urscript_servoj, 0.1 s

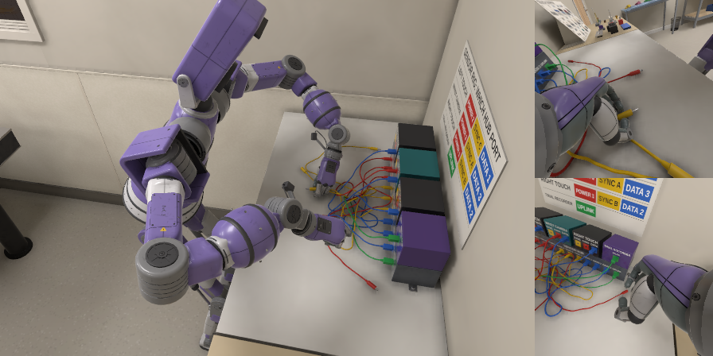R joints 131 75 -117 132 -120 45 -107, 447 -179 193, 2 34 -94, 100 6 5, 12, tips 17 28 107, 17 66 108, 7 43 74, -10 40 66. L joints 92 56 -103 94 123 -53 -60, 375 173 -3, -32 -3 -95, -12 99 1, 9, tips 17 -30 106, 18 -64 107, 7 -44 74, -10 -40 66. Torso joints 470. Base. Camera 446 -852 1041, -17 70 -69, 98 20 -3
servoj([2.2932, 1.3028, -2.0443, 2.3024, -2.0938, 0.7800, -1.8691]) # right
rq_move(224) # right
set_thumb([0.017, 0.028, 0.107]) # right
set_index([0.017, 0.066, 0.108]) # right
set_middle([0.007, 0.043, 0.074]) # right
set_ring([-0.010, 0.040, 0.066]) # right
servoj([1.6050, 0.9811, -1.7956, 1.6461, 2.1445, -0.9169, -1.0531]) # left
rq_move(230) # left
set_thumb([0.017, -0.030, 0.106]) # left
set_index([0.018, -0.064, 0.107]) # left
set_middle([0.007, -0.044, 0.074]) # left
set_ring([-0.010, -0.040, 0.066]) # left
set_torso([0.470])
set_base([0.000, 0.000, 0.0000])

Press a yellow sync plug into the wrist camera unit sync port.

servoj([2.2931, 1.3025, -2.0443, 2.3013, -2.0931, 0.7794, -1.8700]) # right
rq_move(223) # right
servoj([1.5968, 1.0015, -1.7934, 1.6593, 2.1407, -0.8837, -1.0235]) # left
rq_move(247) # left
set_thumb([0.017, -0.034, 0.106]) # left
set_index([0.018, -0.060, 0.107]) # left
